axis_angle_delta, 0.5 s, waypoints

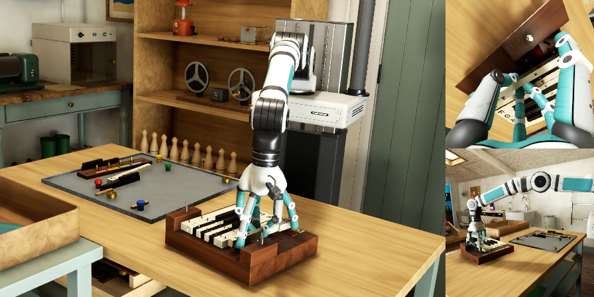R 782 206 875, 2 -1 -100, -30 -95 0, 11, tips 0 -15 147, 89 -29 145, 7 10 146, -7 10 146, -89 -29 145. Base. Camera 1815 628 1358, -86 -43 -26, -46 89 5

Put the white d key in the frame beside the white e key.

position: 0.0 -0.1 1.6; gripper: 1.8; thumb: 0.0 -0.3 -0.1; index: 0.2 -0.1 -0.1; middle: 0.2 0.3 -0.1; ring: -0.3 0.3 -0.1; little: -0.2 0.0 -0.1
base: 0.0 0.0 0.0
